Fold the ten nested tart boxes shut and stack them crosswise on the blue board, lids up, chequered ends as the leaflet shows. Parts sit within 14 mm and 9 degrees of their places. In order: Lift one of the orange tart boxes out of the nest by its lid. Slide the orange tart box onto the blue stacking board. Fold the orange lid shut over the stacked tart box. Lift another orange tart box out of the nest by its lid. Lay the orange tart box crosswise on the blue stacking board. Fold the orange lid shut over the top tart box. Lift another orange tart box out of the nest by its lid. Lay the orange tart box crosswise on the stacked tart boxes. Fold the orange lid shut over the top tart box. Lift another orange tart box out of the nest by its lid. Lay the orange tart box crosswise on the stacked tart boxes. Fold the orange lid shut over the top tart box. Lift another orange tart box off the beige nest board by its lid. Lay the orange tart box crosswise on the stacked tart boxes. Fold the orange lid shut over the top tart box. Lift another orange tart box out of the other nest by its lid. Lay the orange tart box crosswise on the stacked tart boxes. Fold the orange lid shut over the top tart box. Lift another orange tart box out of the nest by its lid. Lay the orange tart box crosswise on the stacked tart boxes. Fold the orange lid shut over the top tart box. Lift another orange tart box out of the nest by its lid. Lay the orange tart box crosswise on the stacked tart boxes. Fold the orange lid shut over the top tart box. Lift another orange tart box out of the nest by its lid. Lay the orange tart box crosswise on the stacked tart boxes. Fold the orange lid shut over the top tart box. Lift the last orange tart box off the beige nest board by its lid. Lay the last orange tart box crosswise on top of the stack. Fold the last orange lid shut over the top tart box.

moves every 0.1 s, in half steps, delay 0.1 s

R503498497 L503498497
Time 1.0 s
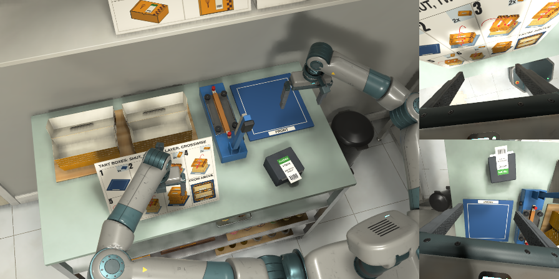C561 R595823461500600500401500485128e669776423 L471849381500600500599500515128e449769300

R503494497 L502492496
R503482497e494486499 L502480496e502480505
R503464499e494468499 L501464498e502464505
R501444498e492452499 L503446499e502448505
R502436496e492446499 L503436497e502440505
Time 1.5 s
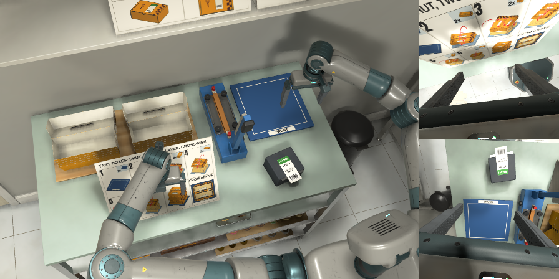C561 R595820461500600500401500485128e669772423 L471846381500600500599500515128e449765299

R502438496e493446501 L503438497e502440505
R503438497e494444499 L503436497e502438505
R503444497e494448499 L503442497e502440505
R503450497e496452500 L502448496e502446505
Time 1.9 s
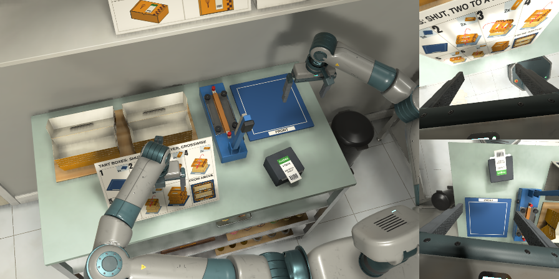C561 R595810461500600500401500485128e669762423 L471836381500600500599500515128e449756299

R503450497e496454500 L502450496e500448504
R503450497e495452502 L502448496e499446506
R503452499e497452503 L503452499e499444508
R503464497e497462503 L503464497e500454509
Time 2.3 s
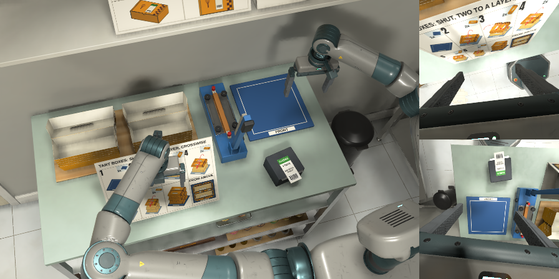C561 R595802461500600500401500485128e669754423 L471828381500600500599500515128e449748299

hold
hold
R503496499
hold
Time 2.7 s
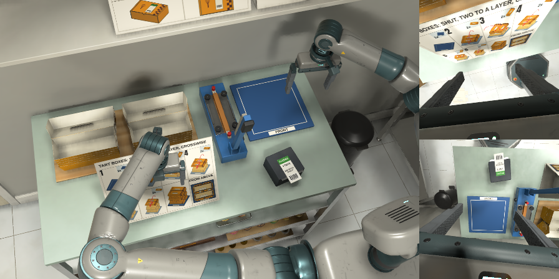C561 R595799461500600500401500485128e669752423 L472825381500600500599500515128e449745300

hold
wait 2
R505498498
R508498497 B501502500
R511498496
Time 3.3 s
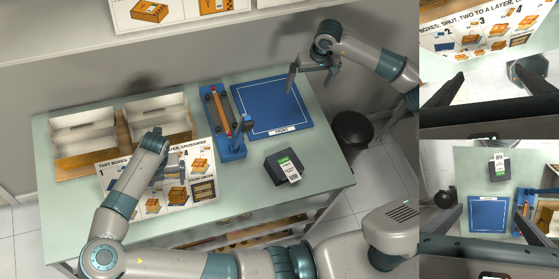C561 R595799461500600500401500485128e669751424 L471824381500600500599500515128e448745300

R512498497 B501503501
R515498496 B501504501
R519496495 B502505501
R520498494 B502506501
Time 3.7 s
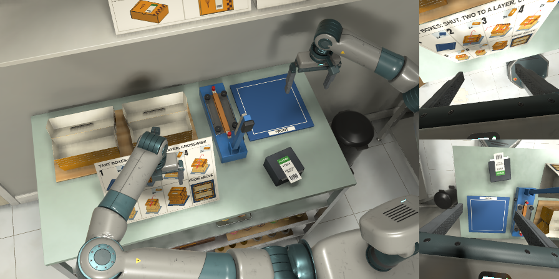C561 R595799461500600500401500485128e669752424 L470824381500600500599500515128e447745300

R524498495500502500500 B502507502
R527498494 B502507502
R529498493 B503508502
R534498493 B503509502
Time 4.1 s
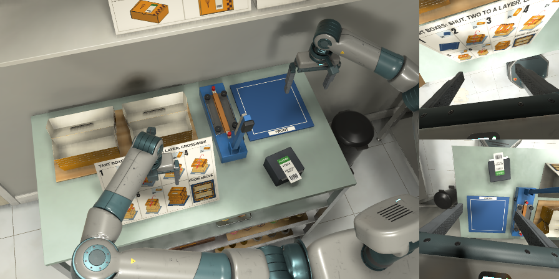C561 R594799461500600500401500485128e669752425 L466825381500600500599500516128e443745299

R536498494 B504509502
R536498494 B504509502
R540498494500502500500 B504511502
R543498493 B504512502
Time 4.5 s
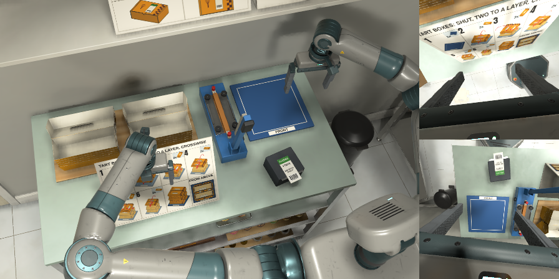C561 R594799461500600500401500484128e669752426 L461824381500600500599500517128e439745299

R542498490 B504512502
R544498489 B504512503
R548498491500502500500 B504513503
R551498490 B505513503
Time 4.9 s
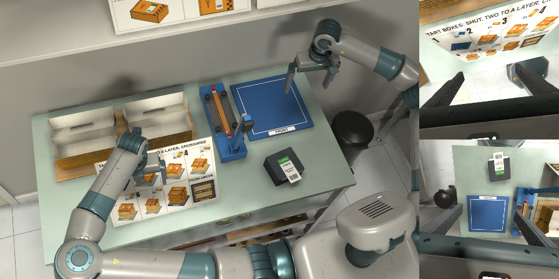C561 R594799461500600500401500484128e669753427 L455825381500600500598500517128e433745299

R551498490 B505514503
R553500491 B505514503
R553498490500502500500 B505515503
R556498489 B506515503
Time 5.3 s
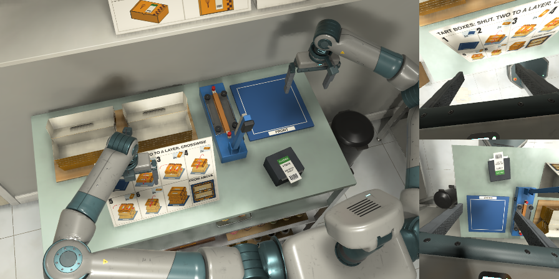C561 R594799461500600500401500485128e669754427 L448825381500600500598500518128e427745298

R558498490 B506516503
R558498490498502499500 B506516503
R560498491 B505516504
R558498490500502500500 B505516504
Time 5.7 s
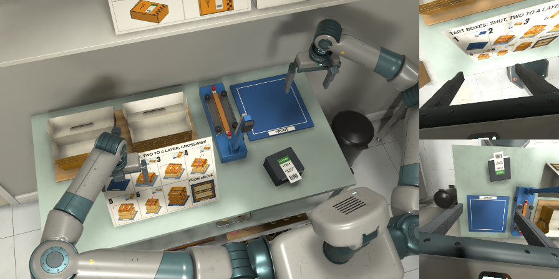C561 R594799461500600500401500485128e669754427 L440824380500600500598500519128e420745298

R561498489500502500500 B506516504
R561498490 B506517503
R561500490500502500500 B506517503
R561500490 B506517503
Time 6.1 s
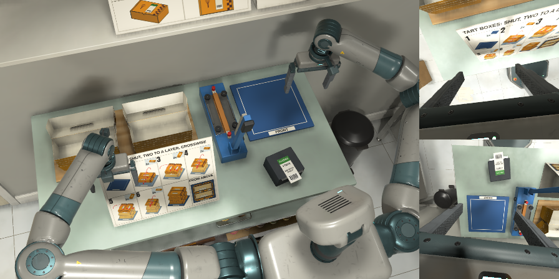C561 R594799461500600500401500485128e669755427 L432824380500600500598500520128e412745297

R562498488500502500500 B506516504
R562498488e548500479 B506516504
R562498489498502499500 L504496497 B506516504
R561498491 B506517503
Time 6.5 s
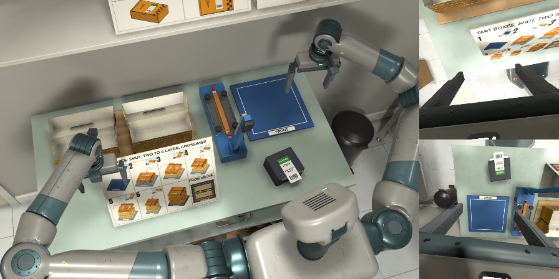C561 R594799461500600501401500484128e668756426 L424824379500600500598500521128e405745296

R559498490500502500500 B506516503
R556498491500504500500 B505516503
R557498489 B505516504
R557498489 B506516504
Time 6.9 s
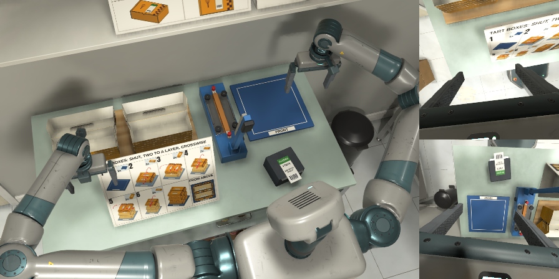C561 R595799461500600500401500485128e667757424 L415824379500600500598500522128e397745296

R557498489 B506515503
R554500492500502500500 B505514503
R555500491 B505514503
R553498490 B505514503
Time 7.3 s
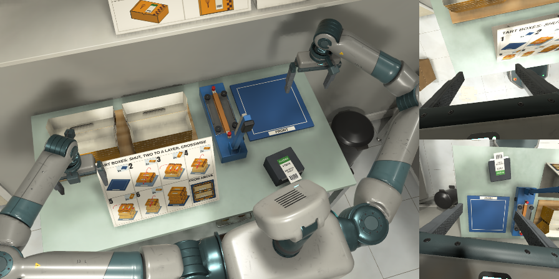C561 R595799462500600500401500485128e666758422 L408825378500600500597500523128e391745295

R550498491500502500500 B505514503
R548498492 B504513503
R546500491 B504512502
R546500491500502500500 B504512502
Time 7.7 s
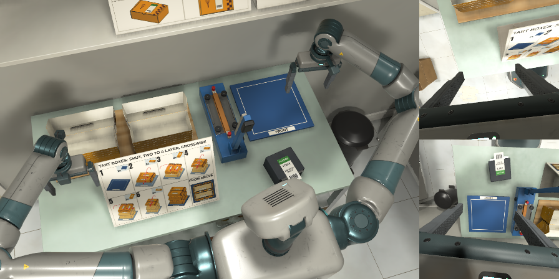C561 R595799461500600500401500485128e665759420 L401824377500600500597500524128e385745294

R543500492 B504511503
R541498493 B504510503
R536498493 B504510502
R536498493 B503510501
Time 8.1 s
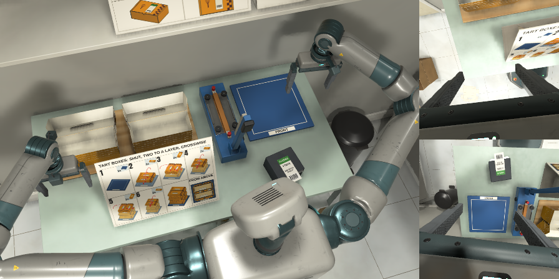C561 R595799461500600500401500485128e664760418 L396824377500600500597500525128e380745294

R533500493500502500500 B503509502
R529498493 B503507502
R528498495 B503507502
R525500496 B502506501
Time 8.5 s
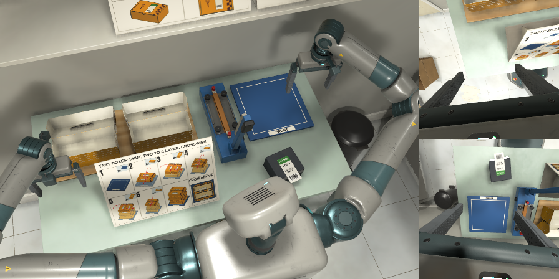C561 R596799461500600500401500485128e663761417 L391824376500600500597500525128e377745293

R524500495e509498492 B502505501
R519498495e509496492 B501504501
R519498495 B501504501
R515498494 B501503500
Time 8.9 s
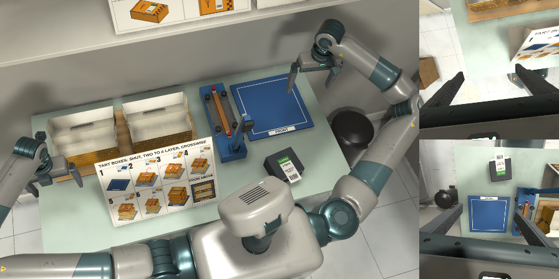C561 R596799461500600500401500485128e662760415 L389824376500600500597500526128e375745293

R511498497 B501502500
B501502500
R505498498
hold
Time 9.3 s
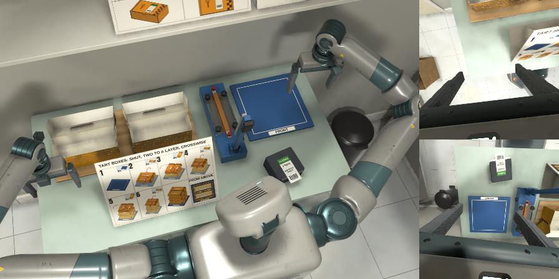C561 R597799461500600500401500485128e662760415 L388824376500600500597500526128e374745293

R502498497
hold
hold
hold
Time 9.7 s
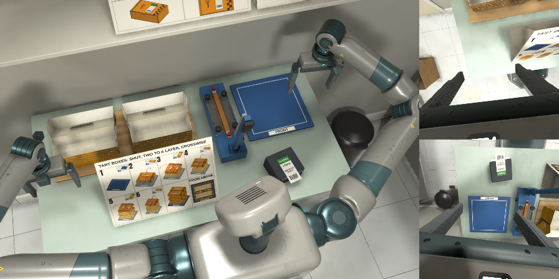C561 R597799461500600500401500485128e662760415 L388824376500600500597500526128e374745293

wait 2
L499498497
L498498496
L496498495503498499500
L491498495503496499500e500502496
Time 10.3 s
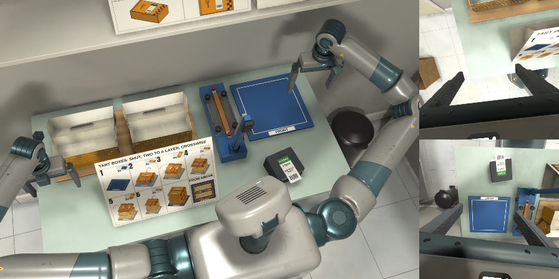C561 R597799461500600500401500485128e662760415 L388824376500600500597500526128e374745293

L487498495503494499500e499504493
L483498493503494499500e500500491
L481498494504494500500e500506488
L479498493505492498500e501506487
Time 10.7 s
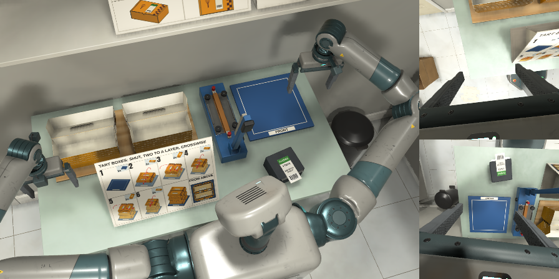C561 R597799461500600500401500485128e662760415 L385824376501600502596499528128e373747290

L476498493505492498500e500510484
L474500492505490498500e499514481
L474502492505490498500e498518483
L473504491506490497500e499518481
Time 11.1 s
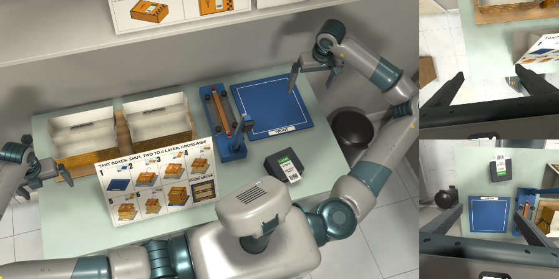C561 R597799461500600500401500485128e662760415 L381825375502600505594497533128e373750287

L472504493506490497500e498522483
L471506495506490497500
L472508496506490497500
L471510498507490495500e496534486
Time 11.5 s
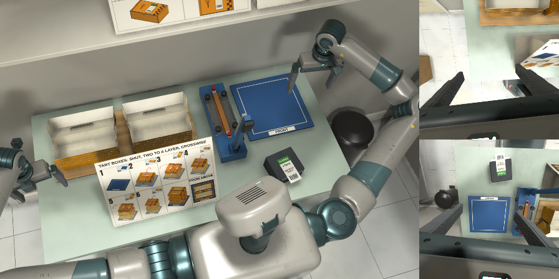C561 R597799461500600500401500485128e662760415 L377826375504600509592493538128e373753283

L475512500507490495500e495540488
L476514502509490496500e494550490
L478516506509490496500e494552494
L481516510508492493500e494550499
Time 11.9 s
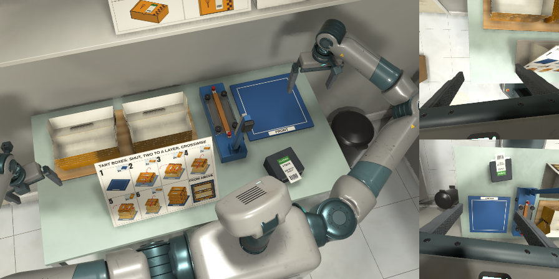C561 R597799461500600500401500485128e662760415 L372828375506599513590489543128e373759281

L482518515508494493500e493554505
L485518519507494495500e492554509
L487518523507496495500e491554516
L490516526507496495500e492548518
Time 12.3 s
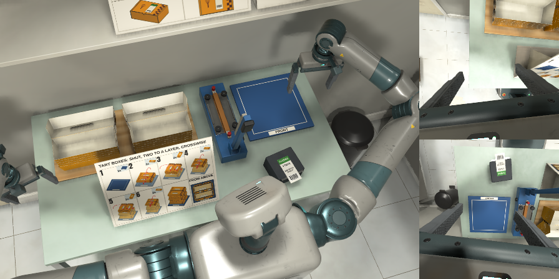C561 R597799461500600500401500485128e662760415 L369831378509598518587484546128e372766281

L492516530507498495500e492546526
L494514535506498497500
L494512538506498497500
Re495500502 L495510541506500497500e494538535
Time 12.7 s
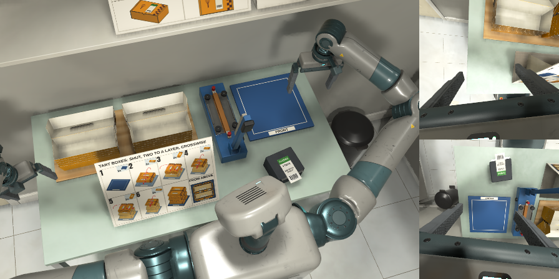C561 R597799461500600500401500485128e662760415 L367834383512597522586479546128e371773285

L497506542505500498500e494532535
L499504546507502499500e493526540
Re496500502 L502502549e495522545
L502498549506502501500e493518544
